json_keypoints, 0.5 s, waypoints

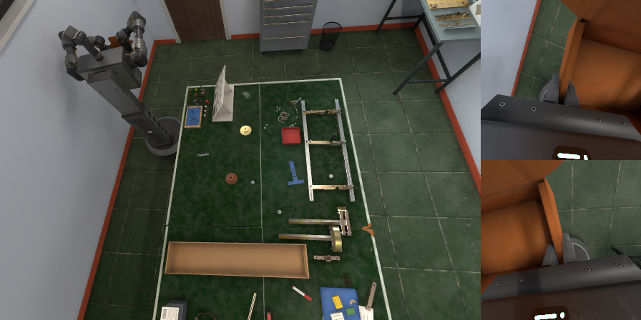R 476 -74 162, 21 -1 -98, -4 -100 0, 9. L 484 136 162, 20 0 -98, -4 -100 0, 9. Base. Camera -1416 -934 1584, 38 3 -93, -18 -98 -10
{"right": {"points": [450.9, -72.3, 279.3, 476.7, -59.0, 162.0, 475.6, -88.0, 162.0]}, "left": {"points": [459.5, 136.9, 279.8, 483.4, 121.8, 162.2, 484.5, 150.9, 162.3]}, "base": [0.0, 0.0, 0.000]}

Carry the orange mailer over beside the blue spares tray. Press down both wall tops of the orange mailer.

{"right": {"points": [449.7, -71.8, 280.0, 475.2, -60.3, 162.6, 474.2, -85.7, 162.7]}, "left": {"points": [457.5, 137.2, 280.8, 482.4, 126.0, 163.5, 483.1, 146.0, 163.4]}, "base": [28.6, 0.1, 0.004]}
